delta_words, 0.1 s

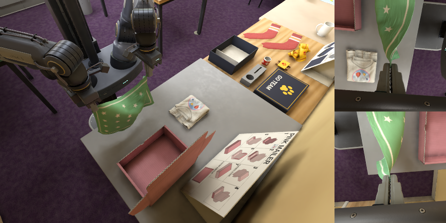R -256 531 363, 0 100 0, 68 0 -73, 2. L -67 530 541, 0 100 0, -68 0 73, 1. Base. Camera 832, 1 83 55, 100 -2 0

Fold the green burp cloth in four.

R left 2 down 1 tipaway 0 close 2 L down 1 tipaway 0 close 1 B500500500
